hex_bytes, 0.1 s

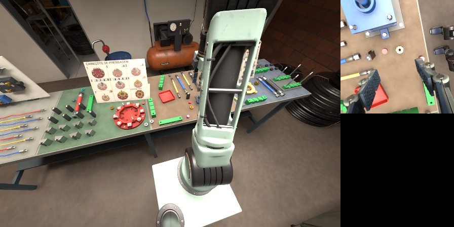R 165 466 550, 1 100 0, 26 0 -97, 70. Base. Camera 702, 0 82 58, 100 0 0

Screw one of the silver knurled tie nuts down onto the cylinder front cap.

6E083B8698008008007EC800800800
